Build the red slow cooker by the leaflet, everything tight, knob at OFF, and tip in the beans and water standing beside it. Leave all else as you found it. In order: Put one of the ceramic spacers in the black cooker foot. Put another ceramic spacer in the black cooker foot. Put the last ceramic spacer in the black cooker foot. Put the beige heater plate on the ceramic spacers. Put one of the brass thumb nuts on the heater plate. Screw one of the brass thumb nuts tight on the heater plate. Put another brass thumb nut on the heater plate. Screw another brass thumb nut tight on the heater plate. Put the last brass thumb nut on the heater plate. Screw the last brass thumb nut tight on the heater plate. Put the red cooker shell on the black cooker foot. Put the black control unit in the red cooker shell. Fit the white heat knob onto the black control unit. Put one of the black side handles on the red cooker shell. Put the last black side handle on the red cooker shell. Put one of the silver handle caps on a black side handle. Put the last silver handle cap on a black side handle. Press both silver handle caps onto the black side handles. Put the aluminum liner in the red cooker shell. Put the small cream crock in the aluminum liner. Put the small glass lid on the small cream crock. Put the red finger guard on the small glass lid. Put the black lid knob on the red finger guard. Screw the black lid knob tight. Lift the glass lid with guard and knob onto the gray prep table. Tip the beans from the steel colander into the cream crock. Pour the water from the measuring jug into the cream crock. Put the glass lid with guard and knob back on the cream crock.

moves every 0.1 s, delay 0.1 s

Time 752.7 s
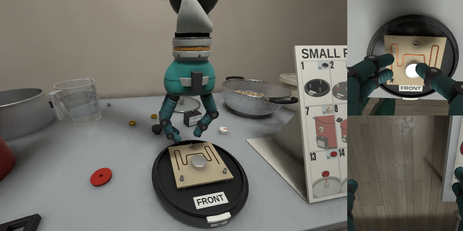C529 R622493240500600500484500599126t500425646i512574647m488574647e613442166 L504543311501600500598499521031t500524645i512477646m488475646e440448326 E536529

L461506543499475501500i500499500
L461507542499475501500
L462507543499475501500e472501494
L463507543499476501500e477500494
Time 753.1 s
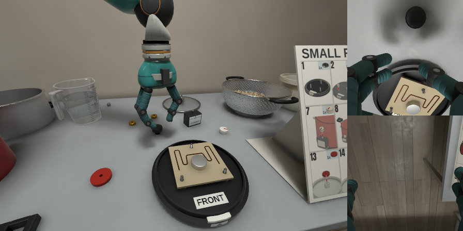C529 R622493240500600500484500599126t500425646i512574647m488574647e613442165 L486546331500600499581501558035t500527645i512474647m488475646e420450324 E536529

L462506543499476501500
L463506542499476501500
L466506538500478502500
L472507532500482502500
